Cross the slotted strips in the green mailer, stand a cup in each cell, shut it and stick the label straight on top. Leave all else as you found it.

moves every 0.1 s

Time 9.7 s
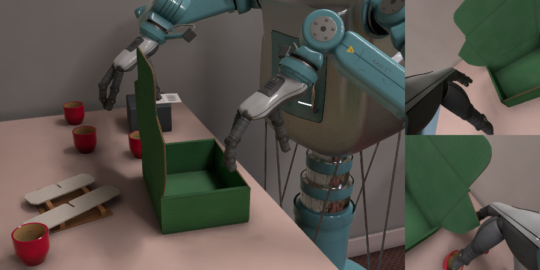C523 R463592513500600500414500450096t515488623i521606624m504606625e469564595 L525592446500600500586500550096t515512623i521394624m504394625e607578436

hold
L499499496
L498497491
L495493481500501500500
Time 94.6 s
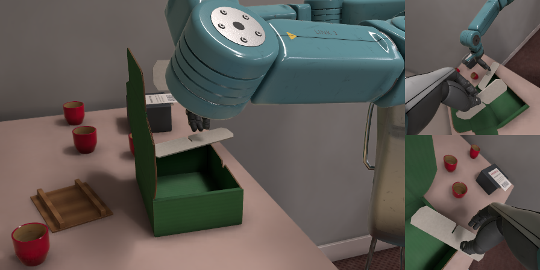C523 R500606513508588454464545581038t515520625i521572626m504574626e572553547 L498555458498599488527489404000t516460624i522449626m505448625e505533375

R502502512483505494500t500509500i500493500m500495500e506506510
R502503511483505494500t500504500m500495500e505508508
R503503510484505494500t500502499i500496499m500498499
R503504508485505494500t501511497i500491498m500494499
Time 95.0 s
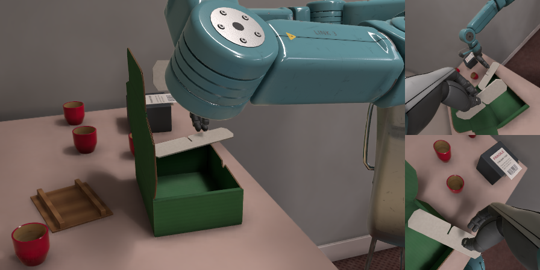C523 R501606516511576436473564571026t515526625i521567626m504568625e574556550 L498555458498599488527489404000t516460624i522449626m505448625e505533375

R503505507485505495500t500501500i501500500m500498500
R503505507485505495500 Lt504474488m499507497
R504505507484505494500
R504505507484505494500i500501500m500501500
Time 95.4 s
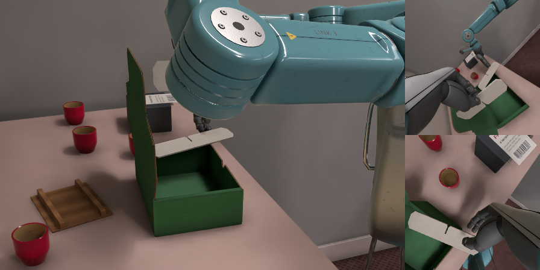C523 R503608519511559420484581557023t515528624i522566626m504566625e575560551 L498555458498599488527489404000t516460624i522449626m504447626e505533375

R503505507485504495500 Lt505474488m501509495
R503505506485504495500
R503505506485505495500
R503504505486505495500
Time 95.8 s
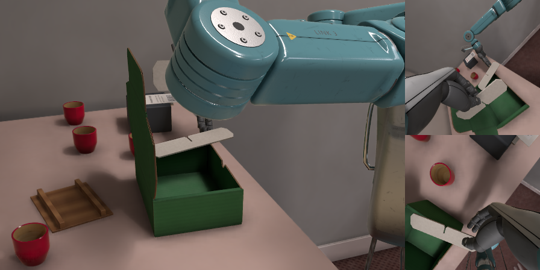C523 R504609521508536407495593536024t515527625i521566625m504566625e575562549 L498555458498599488527489404000t516460624i522449626m505448625e505533375

R503504502490503496500 Lm500507496
R502504498494502497500
R501504495497501499500
R501503494
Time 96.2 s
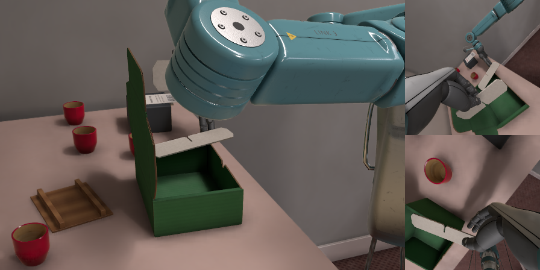C523 R505610520507527404498596527024t515527625i521566625m504566625e574564547 L498555458498599488527489404000t516460624i522449626m505447625e505533375

R501502493
R501503493
R500503492
R500502492
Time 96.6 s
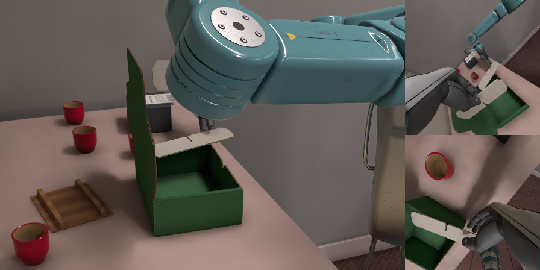C523 R505611517507528404498596528024t515527625i521566625m504566625e575566548 L498555458498599488527489404000t516460624i522449626m505447625e505533375

R500501493
R501502495
hold
R500501499
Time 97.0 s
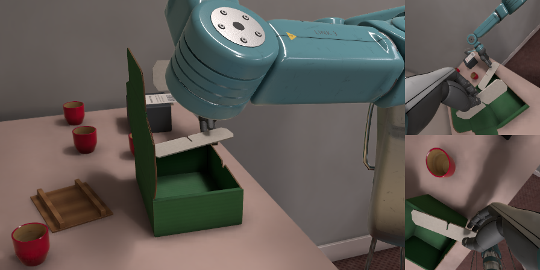C523 R505612515507528404498596528024t515527625i521566625m504566625e576567548 L498555458498599488527489404000t516460624i522449626m505447625e505533375

hold
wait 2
Rt500506500i500495500m500495500
hold
Rt500506500i500495500m500495500
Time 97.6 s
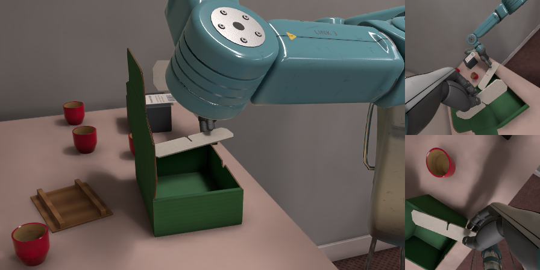C523 R505612515506528404498596528017t515531625i521562625m504563625e576567548 L498555458498599488527489404000t516460624i522449626m505447625e505533375

Rt500506500i500495500m500495500
Rt500505500i500495500m500495500
Rt500505500i500495500m500495500
Rt500505500i500494500m500495500
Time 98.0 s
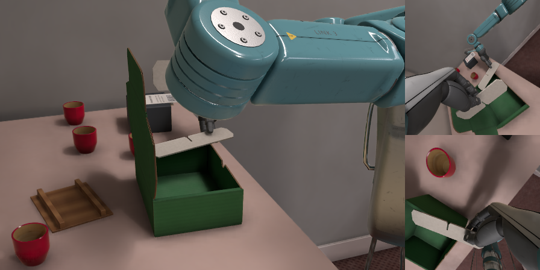C523 R505612515507528404498596528005t515537625i521557626m504557625e576567548 L498555458498599488527489404000t516460624i522449626m505447625e505533375

Rt500506500i500494500m500495500
Rt500504500m500495500
Rt501511496i499494497m500497498
Rt502521491i498489494m500495496
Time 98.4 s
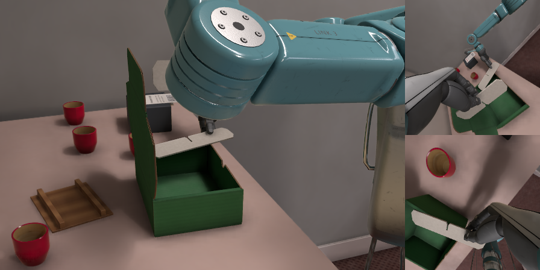C523 R505612515507528404498596528000t515539625i521553626m504554626e576567548 L498555458498599488527489404000t516460624i522449626m505447625e505533375

Rt503528487i498484492m501493495
Rt503526488
R500500500i500482492m501491495
Rt505529485i502479490m500489494 Lt506470485i497523488m500509495
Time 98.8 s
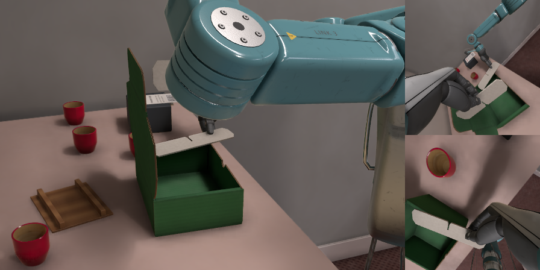C523 R505612515506528404498596528000t514542624i519553625m505554625e576567548 L498555458498599488527489404000t516460624i522449626m505447625e505533375

R500498499500499500500t506536479i500474486m500487493 Lt507463479i497528484m500512494
R499496499501498502500t506537478m500486493 Lt507462477i497528483m500512493
R498493497502497504500t506537478
R498490496502496506500m503487493 Li498528484
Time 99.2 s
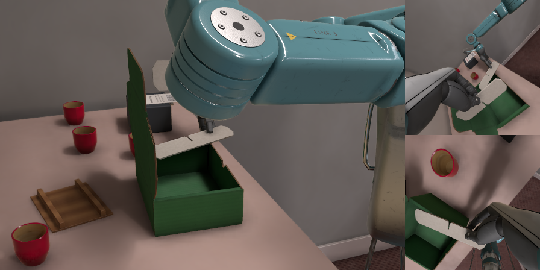C523 R505611515508529405496596528000t514542624i521553625m501553625e576566548 L498555458498599488527489404000t516460623i521449626m505448625e505533375

R496490494503494509500 Lt507463478
R494492492505491513500
R492493490507489516500
R491492489507487518500
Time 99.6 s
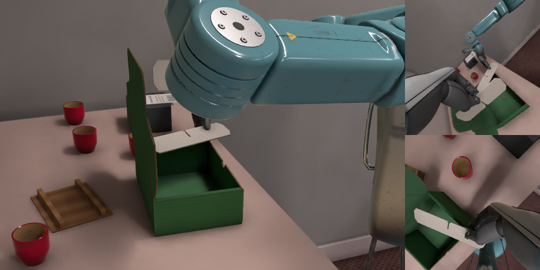C523 R503607512513536408478592533000t516542624i521553625m505554625e576566550 L498555458498599488527489404000t516459623i521448626m505447625e505533375

R491491488507486519500e501495504
R492492487508486520500e502496505
R492493487508487520500
R492494487507486519500
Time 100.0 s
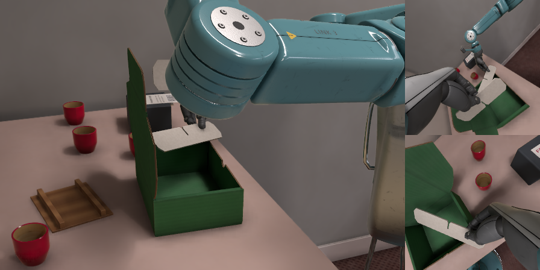C523 R500604506519552417444575535000t516542624i521553625m505554625e577565551 L498555458498599488527489404000t516459623i521448626m505447625e505533375

R492495487507486519500 L500501500501500500500
R492494486508486520500 L499503502
R493494486508486520500 L498508505502500500500
R493494487508486520500 L497514509504499501500
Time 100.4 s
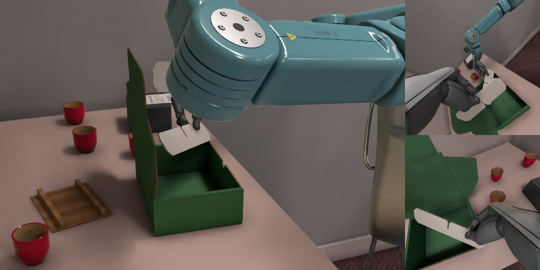C523 R496602501518567428419552527000t516542624i521553625m505554625e577565551 L498557459498599490527491404000t516459623i521448626m505447625e506534374

R493495487507486520500 L496520512506499501500
R493496487507486519500 L495523514506499501500
R493497487507486519500 L494525515507499501500
R493497487507487519500e501501501 L495525515507500501500
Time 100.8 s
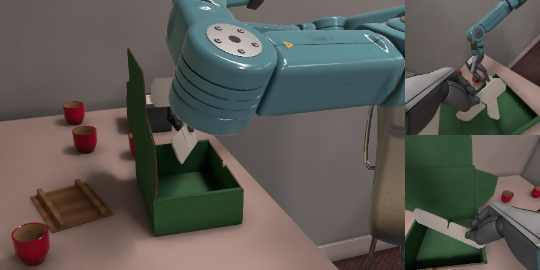C523 R493601497512577438405527515000t516542624i521553625m505554625e578567551 L496564464497600497529498404000t516459623i521448626m505447625e506538373

R494497487508487519500 L495525515507500501500
R494496488508487519500 L495525515507499501500
R494497488507487518500 L495524514507499501500
R494498489506488517500 L496522513507499501500
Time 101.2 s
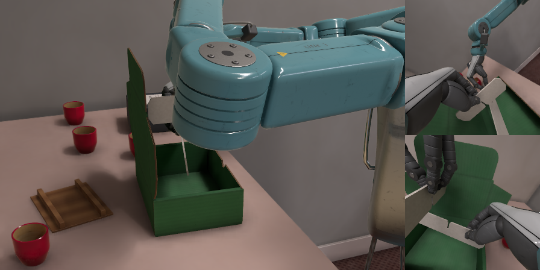C523 R490600491499586450400496495000t516542624i521553625m505554625e578568551 L493576472495600508529509405000t516459623i521448626m505447625e506542373

R496499491505490513500 L497517510505500501500
R497499494503493509500 L498511507503500500500
hold
L499502501
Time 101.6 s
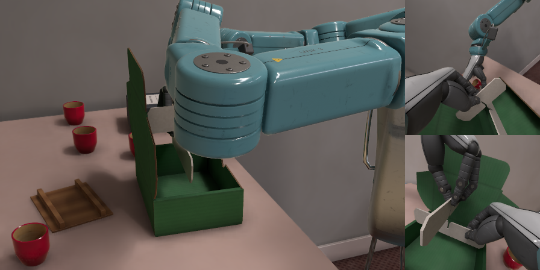C523 R488599489492588453403483484000t516542624i521553625m505554625e578569551 L492581475495599513530514405000t516459623i521448626m505447625e505544374

R500500500500500500500
hold
Lt506464479m500513493
R500501500 L500500500501500500500
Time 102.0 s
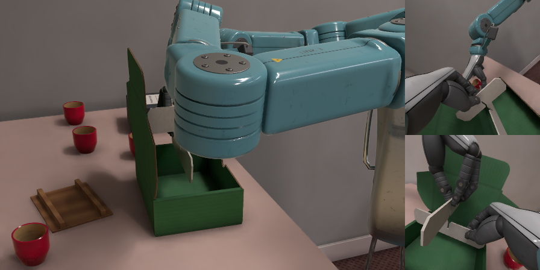C523 R488599489492588453403483484000t516542624i521553625m505554625e578569551 L492582475495599513530514406000t516459623i521448626m508448625e505544374

R501502500500499499500 L500501499502502501500
R501505501500498499500 L500503499503503501500i498529483m496510495
R501509501500497499500 L500506499503504501500
R501516501500498499500 L500513499503503501500m497512494
